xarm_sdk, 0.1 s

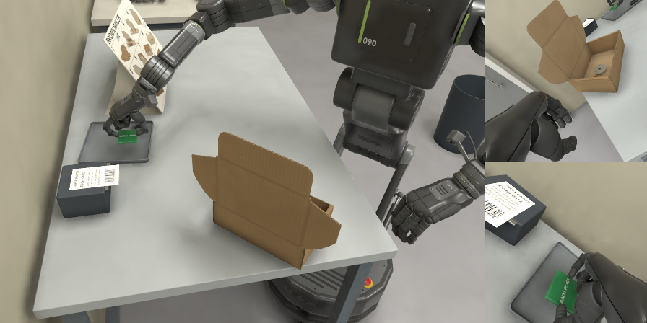R 481 -555 853, 0 0 -100, 69 -72 0, 31, tips 16 16 108, 16 79 109, 6 45 63, -10 43 57, -22 41 52. L 424 223 938, 7 -7 -99, -72 69 -10, 21, tips 15 -29 124, 21 -65 125, 4 -65 125, -12 -66 121, -27 -68 109. Base. Camera 1062 210 1551, -64 -40 -65, -56 83 4
right.set_servo_cartesian([481.2, -554.9, 853.2, 179.9, 0.2, 43.8])
right.set_gripper_position(277)
right.move_thumb(15.9, 15.7, 107.9)
right.move_index(15.9, 78.8, 109.1)
right.move_middle(6.1, 45.2, 63.2)
right.move_ring(-9.7, 42.9, 56.6)
right.move_little(-21.9, 41.5, 51.5)
left.set_servo_cartesian([423.7, 222.9, 938.2, -174.0, -0.1, -133.8])
left.set_gripper_position(189)
left.move_thumb(14.5, -28.7, 124.1)
left.move_index(20.6, -65.1, 125.1)
left.move_middle(4.2, -64.9, 125.4)
left.move_ring(-12.2, -65.6, 121.2)
left.move_little(-27.3, -67.6, 109.1)
base.move(0.0, 0.0, 0.0)

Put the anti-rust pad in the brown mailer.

right.set_servo_cartesian([480.7, -522.7, 881.9, 180.1, 0.1, 45.1])
right.set_gripper_position(139)
right.move_thumb(15.7, 23.4, 106.0)
right.move_index(17.0, 70.6, 106.8)
right.move_middle(6.1, 45.2, 63.1)
right.move_ring(-10.2, 42.6, 56.8)
right.move_little(-21.6, 41.4, 51.5)
left.set_servo_cartesian([423.6, 223.1, 938.1, -173.9, -0.1, -133.8])
left.set_gripper_position(192)
left.move_thumb(14.5, -28.8, 124.4)
left.move_index(20.6, -65.4, 125.2)
left.move_middle(4.2, -65.7, 125.2)
left.move_little(-27.3, -66.8, 109.0)
base.move(-0.2, 0.0, 0.0)
